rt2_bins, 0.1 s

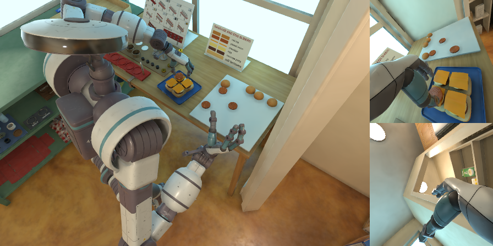R 324 -287 1250, 48 34 81, -7 -91 42, 119, tips 21 -14 152, 30 130 154, 6 130 154. L 550 272 935, 0 1 -100, -67 74 0, 64, tips 21 -16 153, 34 -100 155, 9 -100 155. Base. Camera -79 -601 1998, 32 45 -83, 77 -64 -5

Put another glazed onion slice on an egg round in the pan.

0 128 128 128 128 128 128 0 128 128 128 128 128 128 128 128 128 134 112 129 130 129 105 109 128 129 128 128 128 128 128 128 128 128 128 128
